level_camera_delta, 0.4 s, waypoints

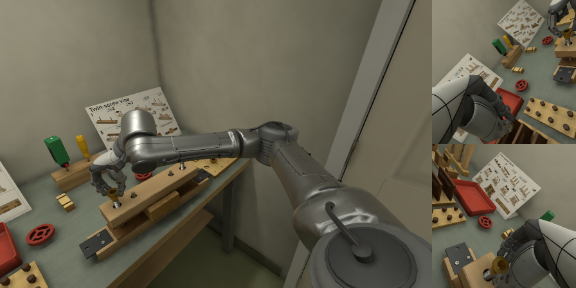R -293 429 440, -3 100 0, -97 -3 23, 27, tips 15 30 134, 26 73 135, 7 72 136, -11 46 60. L -516 366 152, 0 100 0, 34 0 -94, 0, tips 18 -45 134, 26 -55 135, 6 -53 135, -11 -45 65. Base. Head -40 31. Camera 1419, 0 52 85, 100 0 0

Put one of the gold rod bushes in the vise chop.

R500507501500500500485t499511497i499495499m500494498r500499501 L500500500t500497499i499502499m500500500r500500500 B500500500 E500500
